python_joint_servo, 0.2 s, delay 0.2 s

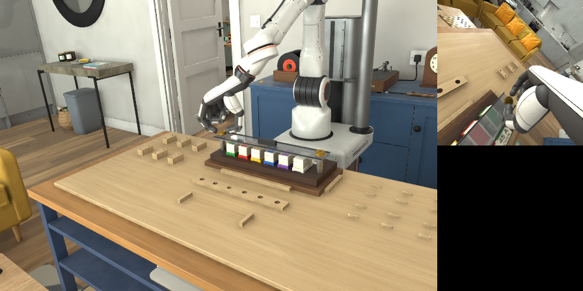R joints -3 -7 123 -62 73 76, 495 -99 943, -2 0 -100, 28 -96 -1, 13, tips 24 42 154, 25 91 156, 8 61 105, -14 57 94, -30 56 85. Torso joints 407. Base. Camera 1372 619 1358, -71 -60 -37, -62 78 -7
arm.servo_j([-0.056, -0.119, 2.150, -1.076, 1.277, 1.319])
arm.gripper.move(0.013)
arm.move_thumb(0.024, 0.042, 0.154)
arm.move_index(0.025, 0.091, 0.156)
arm.move_middle(0.008, 0.061, 0.105)
arm.move_ring(-0.014, 0.057, 0.094)
arm.move_little(-0.030, 0.056, 0.085)
torso.move(0.407)
base.move(0.000, 0.000, 0.000)

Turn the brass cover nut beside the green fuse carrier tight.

arm.servo_j([0.033, -0.257, 2.282, -0.932, 0.909, 1.015])
arm.gripper.move(0.009)
arm.move_thumb(0.024, 0.043, 0.154)
arm.move_index(0.026, 0.085, 0.157)
arm.move_middle(0.008, 0.062, 0.105)
arm.move_ring(-0.014, 0.057, 0.093)
arm.move_little(-0.030, 0.055, 0.084)
